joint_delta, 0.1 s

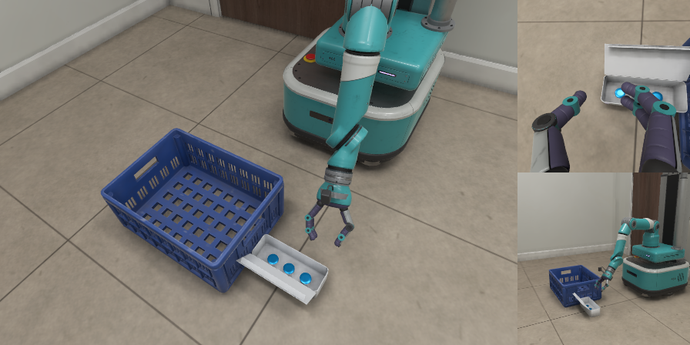R joints -18 75 85 10 -29 104, 609 169 179, 67 19 -71, 17 -98 -10, 41, tips 0 -28 122, 10 27 123, -10 27 123. Torso joints 19. Camera 975 282 844, -51 -40 -76, -56 83 -6

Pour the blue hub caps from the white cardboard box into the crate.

R523494517441496451491t500504500i500496500m500496500
